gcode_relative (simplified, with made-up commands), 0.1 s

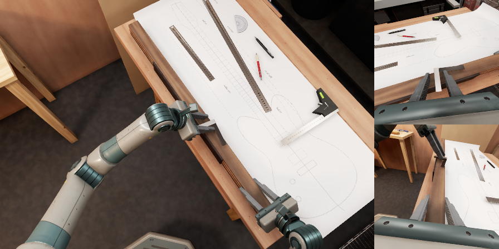R 491 -269 48, 56 56 -61, 71 -71 0, 46. L 682 -80 80, 35 -54 -76, -82 -57 3, 44. Camera 279 -83 1086, 35 7 -93, 21 -98 1

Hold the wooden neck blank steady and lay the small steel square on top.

T1 G91 G1 X0.0 Y0.1 Z0.0 A0.0 B0.0 C0.0 S35.9
T2 G91 G1 X-1.2 Y2.0 Z10.9 A0.0 B0.0 C0.0 S44.3
